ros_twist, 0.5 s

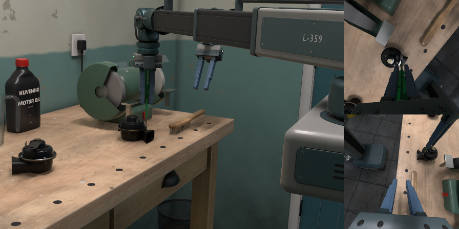R 606 -524 1039, -1 50 -87, 100 0 -1, 24. L 712 -356 1007, 0 0 -100, -79 -61 0, 14. Camera 13 922 1289, 42 -88 -22, -90 -44 4

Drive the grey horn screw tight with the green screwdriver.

right_twist: {linear: {x: -0.002, y: 0.000, z: -0.005}, angular: {x: 0.00, y: 0.00, z: 0.00}}
right_gripper: {position: 0.024}
left_twist: {linear: {x: 0.001, y: 0.001, z: -0.005}, angular: {x: 0.00, y: 0.00, z: 0.00}}
left_gripper: {position: 0.005}
